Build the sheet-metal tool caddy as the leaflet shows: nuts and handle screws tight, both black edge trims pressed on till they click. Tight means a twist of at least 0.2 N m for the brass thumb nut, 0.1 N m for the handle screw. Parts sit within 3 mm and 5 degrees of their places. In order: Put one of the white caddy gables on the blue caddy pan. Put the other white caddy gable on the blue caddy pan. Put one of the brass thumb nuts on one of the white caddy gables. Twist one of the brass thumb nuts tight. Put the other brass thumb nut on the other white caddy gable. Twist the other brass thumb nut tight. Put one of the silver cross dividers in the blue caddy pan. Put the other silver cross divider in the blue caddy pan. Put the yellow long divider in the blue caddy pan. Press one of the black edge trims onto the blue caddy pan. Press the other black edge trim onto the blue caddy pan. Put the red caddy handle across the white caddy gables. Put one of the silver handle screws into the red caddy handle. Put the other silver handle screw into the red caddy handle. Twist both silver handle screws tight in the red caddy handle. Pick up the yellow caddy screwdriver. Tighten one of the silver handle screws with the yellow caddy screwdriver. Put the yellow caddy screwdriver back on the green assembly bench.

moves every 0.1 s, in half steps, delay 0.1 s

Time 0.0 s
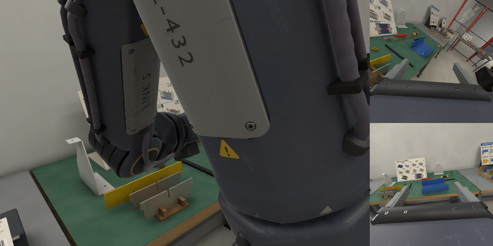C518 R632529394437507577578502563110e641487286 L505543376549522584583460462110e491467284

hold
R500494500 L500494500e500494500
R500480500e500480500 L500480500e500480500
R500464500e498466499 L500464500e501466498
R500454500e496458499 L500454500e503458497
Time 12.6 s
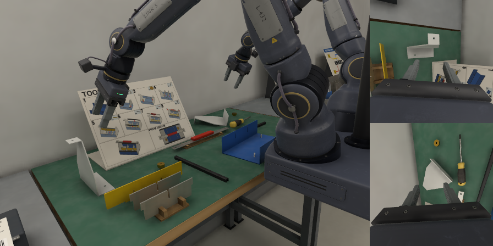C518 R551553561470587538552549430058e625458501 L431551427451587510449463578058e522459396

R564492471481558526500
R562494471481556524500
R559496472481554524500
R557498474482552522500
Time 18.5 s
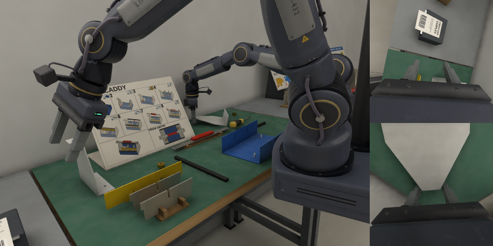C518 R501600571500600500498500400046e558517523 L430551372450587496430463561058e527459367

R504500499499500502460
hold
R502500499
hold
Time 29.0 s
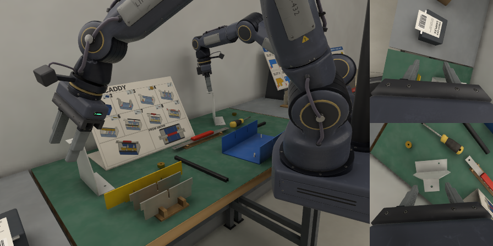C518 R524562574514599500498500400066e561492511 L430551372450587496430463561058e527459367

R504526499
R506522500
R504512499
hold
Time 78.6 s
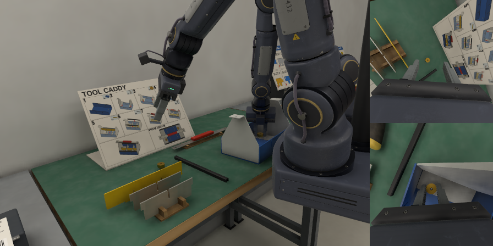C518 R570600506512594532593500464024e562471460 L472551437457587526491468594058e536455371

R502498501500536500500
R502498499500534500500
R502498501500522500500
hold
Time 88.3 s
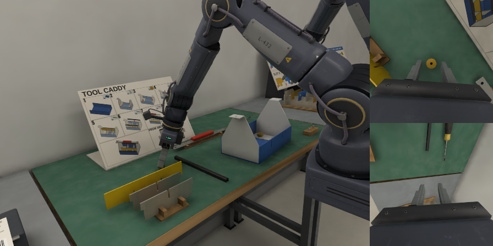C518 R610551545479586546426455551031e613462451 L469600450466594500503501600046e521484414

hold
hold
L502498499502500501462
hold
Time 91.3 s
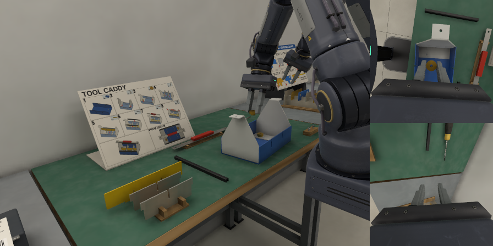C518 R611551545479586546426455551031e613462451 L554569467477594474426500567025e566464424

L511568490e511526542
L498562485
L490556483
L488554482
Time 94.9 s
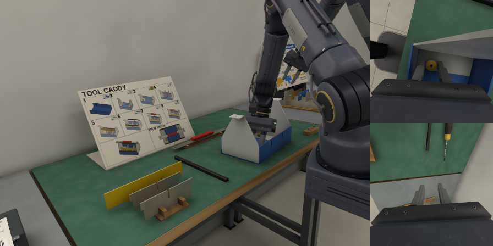C518 R611551545479586546426455551031e613462451 L550600459479594473421500562039e565475438

hold
L501498498
hold
L503498505
L510500517
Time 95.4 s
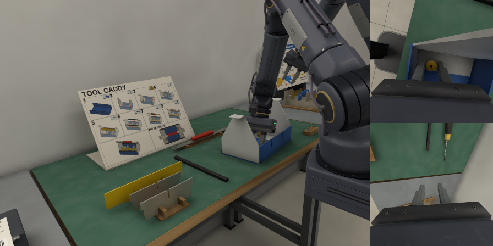C518 R611551545479586546426455551031e613462451 L550599459479594473421500562031e565475438

L502502509
L480500480
L474500464
L491500471
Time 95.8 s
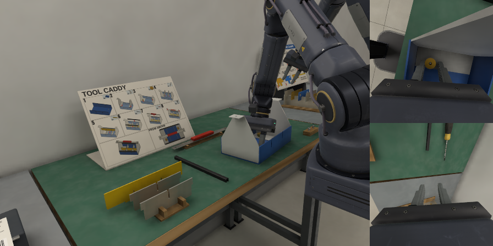C518 R611551545479586546426455551031e613462451 L549600458479594473421500561031e564475437

L516498496
L534498526
L530498533
L510500523
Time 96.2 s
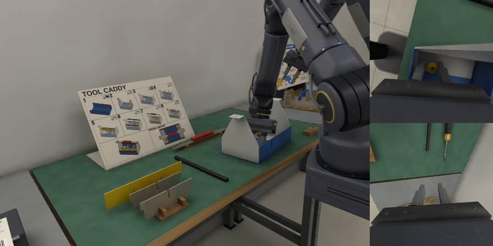C518 R611551545479586546426455551031e613462451 L552600460479594473421500562031e566476439

L485500500
L466500472
L471498463500500500500
L493498473
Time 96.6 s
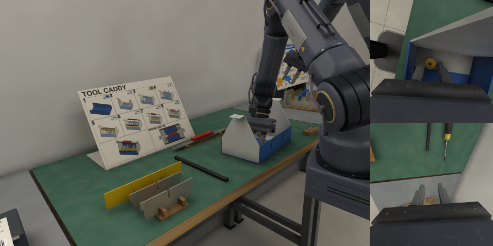C518 R611551545479586546426455551031e613462451 L549600458479594473421500561031e563475437

L518498496
L533498523
L530500533
L512500526
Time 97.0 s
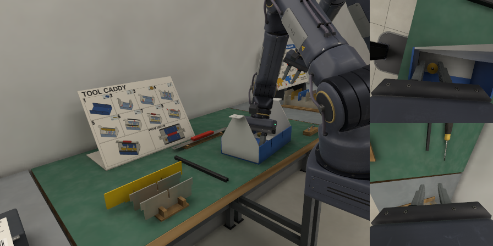C518 R611551545479586546426455551031e613462451 L552600459479594473421500562031e566476439

L485498500
L466500472
L471500463
L492498475
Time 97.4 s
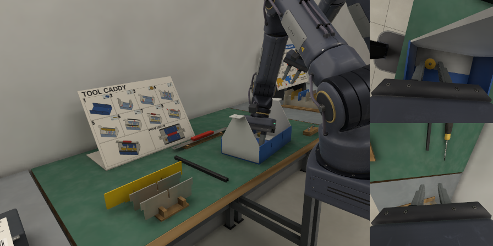C518 R611551545479586546426455551031e613462451 L549600458479594473421500561031e563475437

L516498496
L535498524
L530500533
L510500523
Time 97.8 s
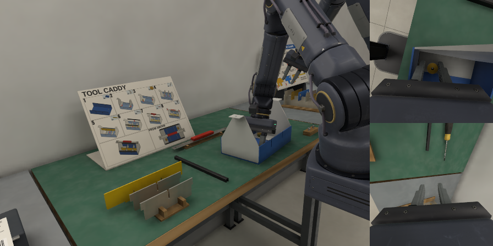C518 R611551545479586546426455551031e613462451 L552600460479594473421500562031e566476439

L485498500
L466500472
L471500463
L491498473
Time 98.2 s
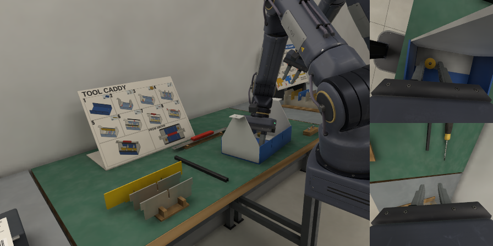C518 R611551545479586546426455551031e613462451 L549600458479594473421500561031e563475437

L518498496
L535498524
L530500533
L512500526
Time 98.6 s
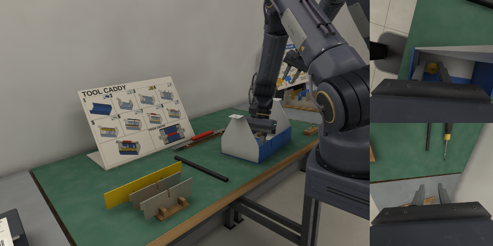C518 R611551545479586546426455551031e613462451 L552600460479594473421500562031e566476439

L485500500e498502501
L468500471e488494491
L472498464
L491498473
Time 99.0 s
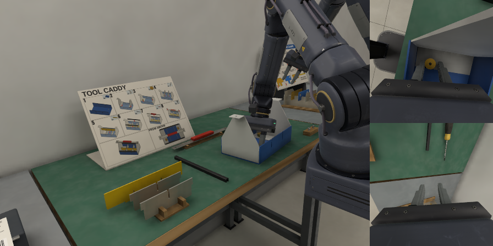C518 R611551545479586546426455551031e613462451 L549600458479594473421500561031e564475437

L516500496
L535498524
L530498535
L510500525
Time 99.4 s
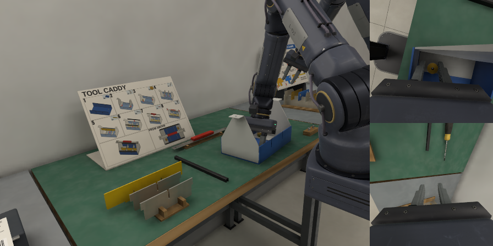C518 R611551545479586546426455551031e613462451 L552600460479594473421500562031e567476439

L484500500
L466500472
L471498463
L491498471
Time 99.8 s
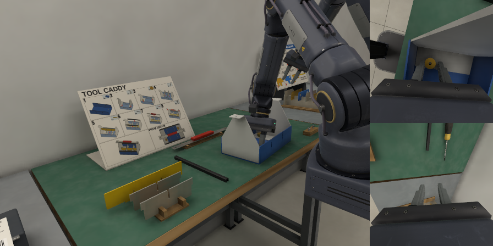C518 R611551545479586546426455551031e613462451 L549600458479594473421500561031e564475437

L518500496
L535498524
L530498533
L510500523
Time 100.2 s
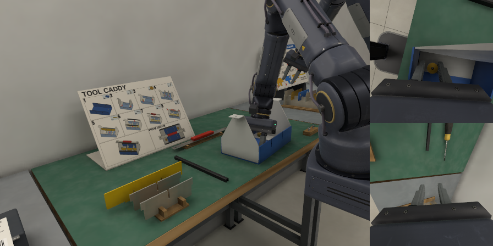C518 R611551545479586546426455551031e613462451 L552600460479594473421500562031e567476439

L485500500
L466500472
L471498463
L491498473
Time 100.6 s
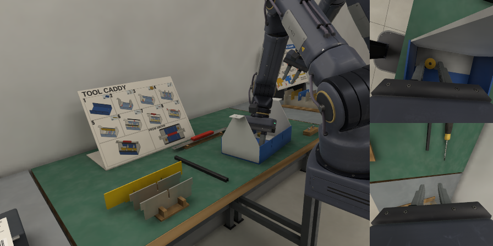C518 R611551545479586546426455551031e613462451 L549600458479594473421500561031e563475437

L516500496
L533498523
L530498533
L510500523
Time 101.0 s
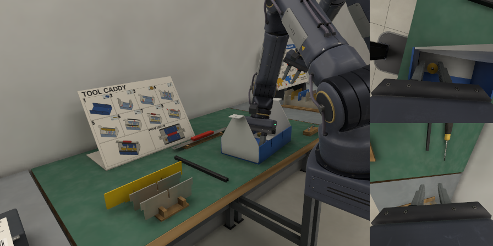C518 R611551545479586546426455551031e613462451 L552600460479594473421500562031e566476439

L485500500
L466500472
L471498463
L491498473
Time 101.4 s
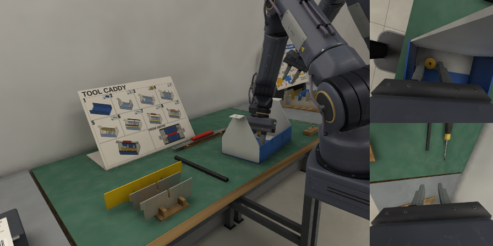C518 R611551545479586546426455551031e613462451 L549600458479594473421500561031e563475437

L515500498
L533498523
L530498533
L512500524
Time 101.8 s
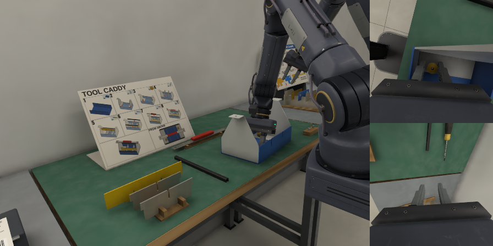C518 R611551545479586546426455551031e613462451 L552600459479594473421500562031e566476439

L487500501
L466500472
L471498463
L491498473
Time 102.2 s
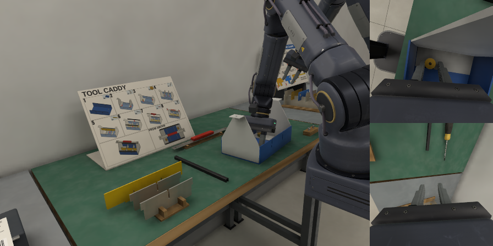C518 R611551545479586546426455551031e613462451 L549600458479594473421500561031e563475437

L506498485
hold
hold
hold
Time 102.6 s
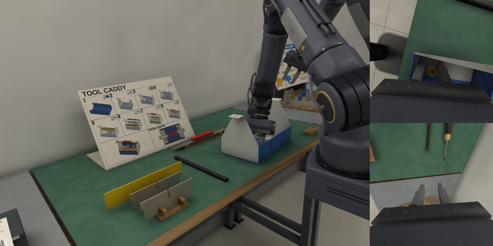C518 R611551545479586546426455551031e613462451 L549600456479594473421500562031e564474437

L520500518
L534500534
L518500519
L491498495
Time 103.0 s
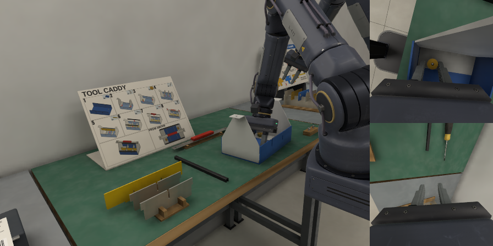C518 R611551545479586546426455551031e613462451 L553600460479594473421500562031e566476439

L484498490
hold
hold
hold
L508500510
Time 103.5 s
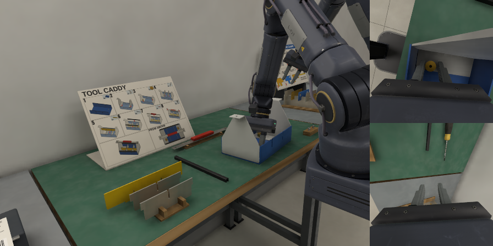C518 R611551545479586546426455551031e613462451 L551600459479594473421500562031e564475438

L512500518
L493498496
L473498468
L482500466
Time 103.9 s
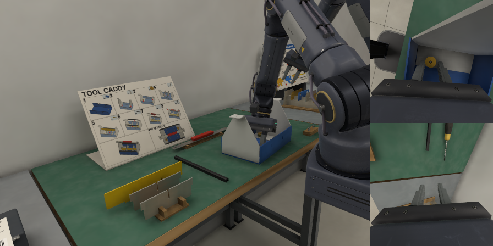C518 R611551545479586546426455551031e613462451 L550600459479594473421500562031e564475437

L503500482
L526498511
L535498530
L523500531
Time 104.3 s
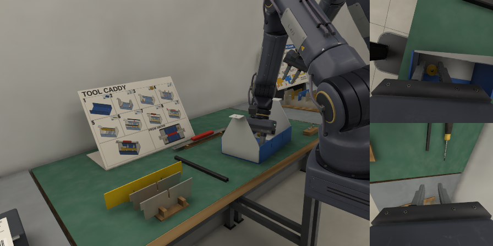C518 R611551545479586546426455551031e613462451 L552600458479594473421500561031e566475438

L498500514e504508507
L475498485
L466498464
L478498465
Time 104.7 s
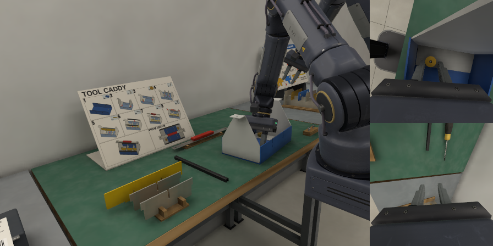C518 R611551545479586546426455551031e613462451 L550600459479594473421500562031e564475437

L503500482
L526500511
L535498532
L521498530
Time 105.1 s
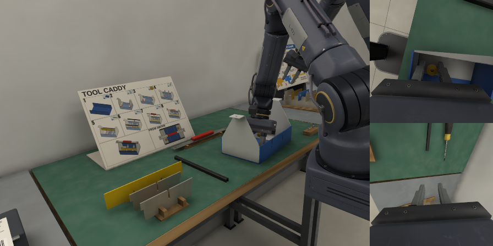C518 R611551545479586546426455551031e613462451 L552600458479594473421500562031e567475438

L498500514
L475500485
L466498464
L478498465
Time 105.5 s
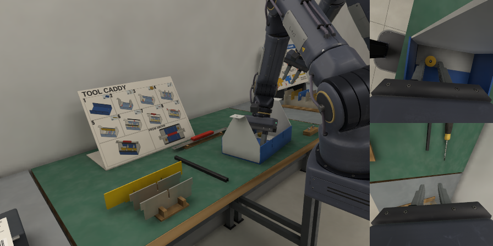C518 R611551545479586546426455551031e613462451 L550600459479594473421500562031e564475437

L503500482
L526500511
L535498530
L521498528
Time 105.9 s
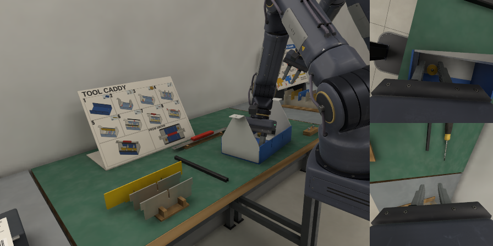C518 R611551545479586546426455551031e613462451 L552600458479594473421500562031e566475438

L498498514
L475500487
L464500463
L478500465
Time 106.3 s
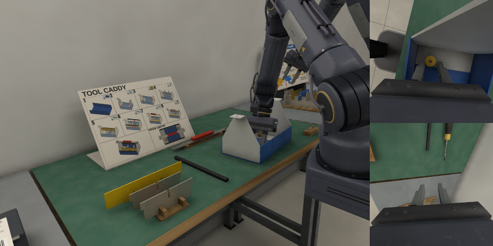C518 R611551545479586546426455551031e613462451 L550600459479594473421500562031e564475437

L503498482
L526498511
L535498530
L521500530
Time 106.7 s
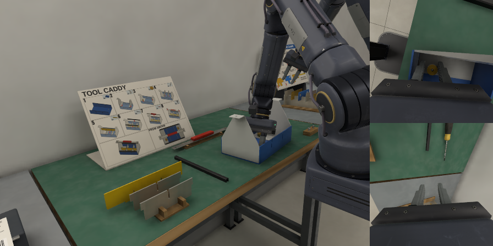C518 R611551545479586546426455551031e613462451 L552600458479594473421500562031e566475438

L498500514
L475498485
L466498464
L480500466
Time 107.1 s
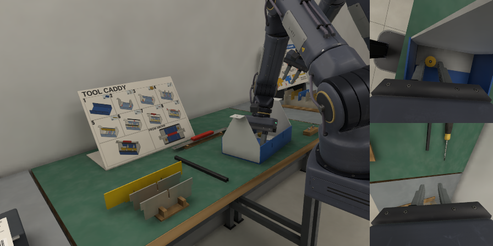C518 R611551545479586546426455551031e613462451 L550600459479594473421500562031e564475437

L503500482
L526498511
L537498533
L522498533
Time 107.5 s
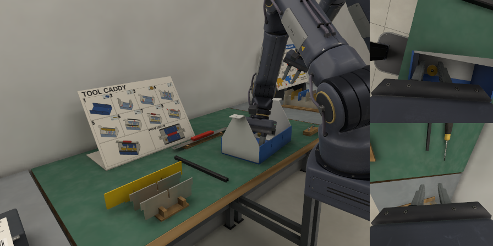C518 R611551545479586546426455551031e613462451 L552600458479594473421500561031e566475438

L498498514
L475500485
L466500464
L480500466
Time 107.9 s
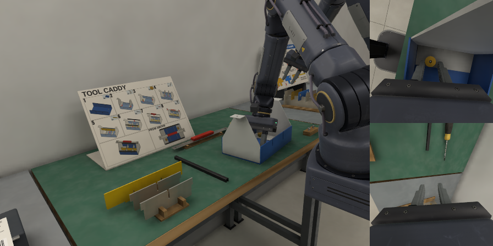C518 R611551545479586546426455551031e613462451 L550600459479594473421500562031e564475437

L501500482
L524498511
L535498532
L523498531
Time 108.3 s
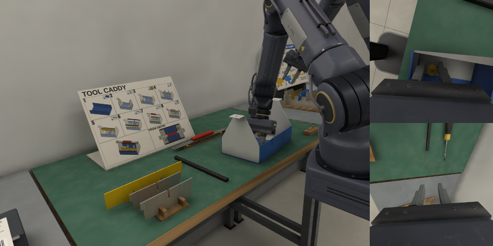C518 R611551545479586546426455551031e613462451 L552600458479594473421500561031e566476438

L498500514
L475500485
L464498463
L480498466
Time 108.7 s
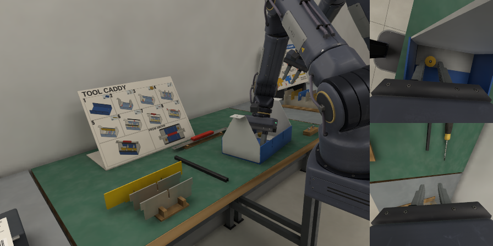C518 R611551545479586546426455551031e613462451 L550600459479594473421500562031e563475437

L505500483
L526500511
L535498532e526510517
L523498531
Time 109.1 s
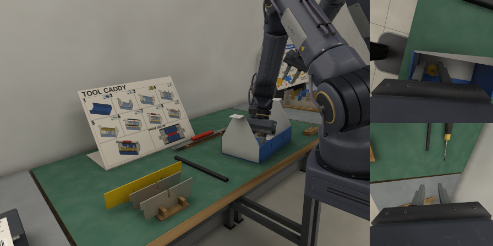C518 R611551545479586546426455551031e613462451 L551600458479594473421500561031e566475438

L498498514
L475500487
L466500466
L480500466
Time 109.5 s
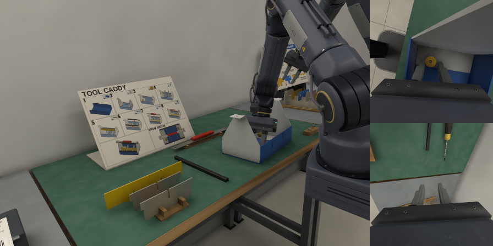C518 R611551545479586546426455551031e613462451 L550600459479594473421500561031e564475438

L501500480
L526498511
L537498533
L523498531
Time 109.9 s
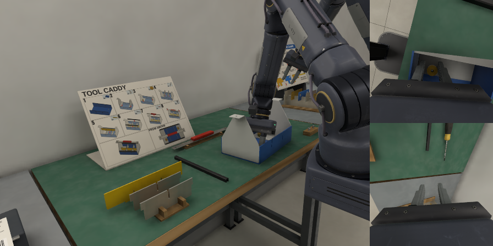C518 R611551545479586546426455551031e613462451 L552600458479594473421500562031e567475438

L496498514
L475500487
L464500463
L479500463
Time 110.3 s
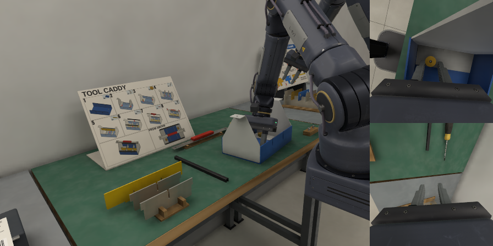C518 R611551545479586546426455551031e613462451 L550600460479594473421500561031e564475438

L503500480
L526498511
L537498531
L528500526
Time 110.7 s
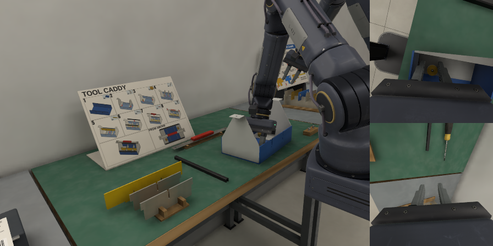C518 R611551545479586546426455551031e613462451 L552600458479594473421500562031e566475438

hold
hold
hold
L488498491
